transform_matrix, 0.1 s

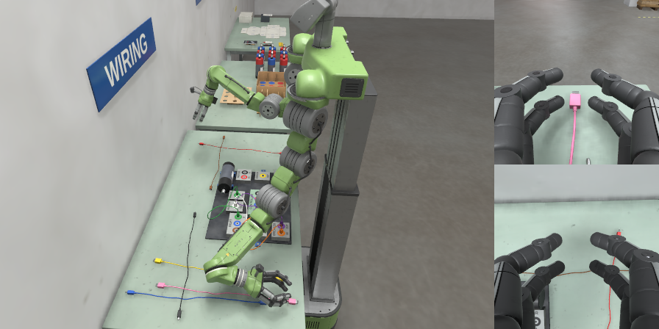R 568 -338 1069, 41 0 -91, 0 -100 0, 30, tips 18 -23 147, 18 23 146, -18 23 147, -18 -23 147. L 117 514 861, -95 5 -31, 5 100 0, 30, tips 18 23 147, 18 -23 146, -18 -22 147, -18 22 147. Base. Camera 193 1229 1925, 6 -80 -59, -100 -8 0
right matrix: 0.912 -0.002 0.409 0.568 -0.002 -1.000 0.001 -0.338 0.409 -0.002 -0.912 1.069; gripper: 0.030; thumb: 0.018 -0.023 0.147; index: 0.018 0.023 0.146; middle: -0.018 0.023 0.147; ring: -0.018 -0.023 0.147
left matrix: -0.309 0.048 -0.950 0.117 0.015 0.999 0.045 0.514 0.951 0.000 -0.309 0.861; gripper: 0.030; thumb: 0.018 0.023 0.147; index: 0.018 -0.023 0.146; middle: -0.018 -0.022 0.147; ring: -0.018 0.022 0.147
base: 0.000 0.000 0.000

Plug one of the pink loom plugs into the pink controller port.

right matrix: 0.912 -0.002 0.409 0.568 -0.002 -1.000 0.001 -0.337 0.409 -0.002 -0.912 1.069; ring: -0.018 -0.023 0.146
left matrix: -0.308 0.057 -0.950 0.111 0.018 0.998 0.054 0.513 0.951 -0.001 -0.308 0.846; gripper: 0.020; thumb: 0.018 0.018 0.147; index: 0.018 -0.018 0.146; middle: -0.018 -0.018 0.147; ring: -0.018 0.018 0.147
